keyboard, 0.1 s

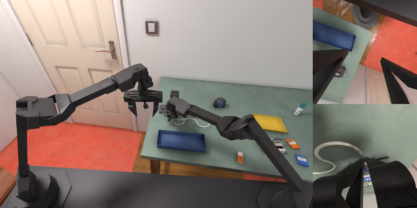R 98 682 645, 8 92 38, -99 1 17, 5. L -50 475 468, 1 100 -4, -100 1 3, 66. Camera 1514, 0 67 75, 100 0 0

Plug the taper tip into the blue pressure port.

R> x5
